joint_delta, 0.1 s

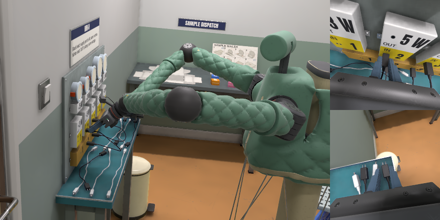R joints 105 45 -127 105 70 -100 -30, 755 -408 772, 0 -71 -71, -100 0 0, 23. L joints 110 39 -117 111 47 -60 -91, 883 140 915, 75 1 -66, 0 -100 -1, 17. Torso joints 525. Base. Camera 524 1734 1591, 3 -94 -33, -100 -6 8

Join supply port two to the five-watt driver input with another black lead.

R497500500499498502501500 L500499499503491495505483 B500500500
